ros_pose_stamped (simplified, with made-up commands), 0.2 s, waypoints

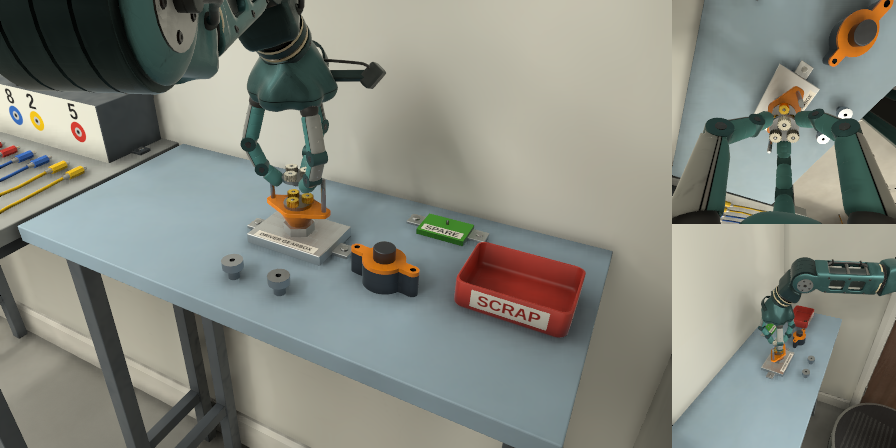R 481 234 95, 0 0 -100, -98 -20 0, 31, tips 0 -23 152, 20 12 152, -21 12 152. Base. Camera 54 -204 393, 64 56 -52, 66 -76 -1
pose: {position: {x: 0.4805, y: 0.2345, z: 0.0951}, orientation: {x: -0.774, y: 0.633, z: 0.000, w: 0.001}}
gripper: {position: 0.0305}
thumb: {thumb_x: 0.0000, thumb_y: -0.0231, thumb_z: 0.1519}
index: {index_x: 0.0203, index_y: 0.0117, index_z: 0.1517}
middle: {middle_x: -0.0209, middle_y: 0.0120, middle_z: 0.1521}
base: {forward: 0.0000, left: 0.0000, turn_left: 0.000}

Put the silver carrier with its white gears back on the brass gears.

pose: {position: {x: 0.4806, y: 0.2345, z: 0.0890}, orientation: {x: -0.774, y: 0.633, z: -0.001, w: 0.001}}
gripper: {position: 0.0160}
thumb: {thumb_x: 0.0000, thumb_y: -0.0136, thumb_z: 0.1479}
index: {index_x: 0.0079, index_y: 0.0041, index_z: 0.1455}
middle: {middle_x: -0.0081, middle_y: 0.0047, middle_z: 0.1459}
base: {forward: -0.0001, left: 0.0000, turn_left: 0.000}
